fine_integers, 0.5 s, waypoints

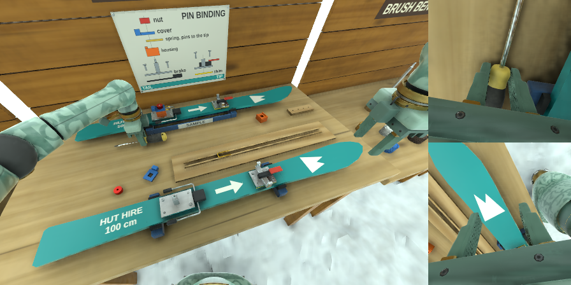R 429 -394 196, -1 0 -100, -100 -1 1, 52. L 591 286 24, -1 0 -100, 97 25 -1, 26. Base. Head 0 49. Camera 154 0 507, 66 0 -75, 0 -100 0
42943,-39440,19626,22231,-22120,-39,5207,59115,28580,2369,-19209,-24708,64,2564,0,0,0,10,8503

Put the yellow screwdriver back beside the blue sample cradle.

42942,-39444,19628,22230,-22122,-38,5207,59061,28586,1299,-19203,-24719,58,0,-3,-4,-2,10,8503
